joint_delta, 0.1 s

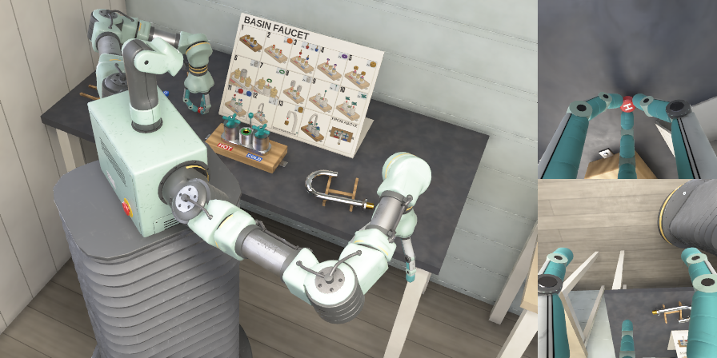R joints 128 78 -108 108 -126 134 72, 376 -454 1107, 0 0 -100, 0 100 0, 142, tips 0 -82 147, 71 41 147, -71 41 147. L joints 81 80 -100 107 -123 86 38, 379 472 862, 0 0 -100, 83 56 0, 16, tips 0 17 146, 13 -7 146, -14 -8 146. Torso joints 382. Base. Camera -341 -1050 2205, 39 59 -71, 85 -52 3

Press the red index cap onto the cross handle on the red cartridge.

R497502500502501495503500t500500500 L565501510551488590514486t500492496i489506494m511506494 T502 B500500500
